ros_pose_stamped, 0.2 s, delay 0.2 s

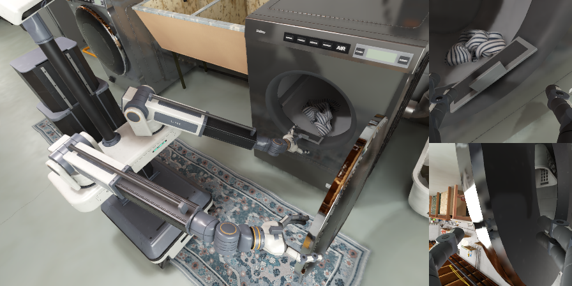R 888 98 749, 65 67 -34, -74 66 -10, 95, tips 0 -57 145, 12 55 147, -12 55 147. L 580 674 443, 14 85 -51, 77 -42 -48, 126, tips 0 69 146, 12 -82 142, -12 -65 147. Camera 970 -225 1504, -53 43 -73, 75 64 -16
right_pose: {position: {x: 0.8884, y: 0.0981, z: 0.7488}, orientation: {x: -0.361, y: 0.736, z: 0.194, w: 0.539}}
right_gripper: {position: 0.0946}
right_thumb: {thumb_x: 0.0000, thumb_y: -0.0566, thumb_z: 0.1454}
right_index: {index_x: 0.0115, index_y: 0.0551, index_z: 0.1468}
right_middle: {middle_x: -0.0115, middle_y: 0.0551, middle_z: 0.1468}
left_pose: {position: {x: 0.5803, y: 0.6738, z: 0.4425}, orientation: {x: -0.799, y: -0.343, z: -0.265, w: 0.417}}
left_gripper: {position: 0.1257}
left_thumb: {thumb_x: 0.0000, thumb_y: 0.0690, thumb_z: 0.1462}
left_index: {index_x: 0.0115, index_y: -0.0823, index_z: 0.1421}
left_middle: {middle_x: -0.0115, middle_y: -0.0653, middle_z: 0.1473}

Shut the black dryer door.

right_pose: {position: {x: 0.8844, y: 0.1213, z: 0.7366}, orientation: {x: -0.355, y: 0.736, z: 0.214, w: 0.536}}
right_gripper: {position: 0.0949}
right_thumb: {thumb_x: 0.0000, thumb_y: -0.0566, thumb_z: 0.1449}
right_index: {index_x: 0.0115, index_y: 0.0554, index_z: 0.1465}
right_middle: {middle_x: -0.0115, middle_y: 0.0554, middle_z: 0.1465}
left_pose: {position: {x: 0.5494, y: 0.6378, z: 0.5185}, orientation: {x: -0.824, y: -0.377, z: -0.240, w: 0.349}}
left_gripper: {position: 0.1261}
left_thumb: {thumb_x: 0.0000, thumb_y: 0.0750, thumb_z: 0.1457}
left_index: {index_x: 0.0115, index_y: -0.0751, index_z: 0.1462}
left_middle: {middle_x: -0.0115, middle_y: -0.0732, middle_z: 0.1467}
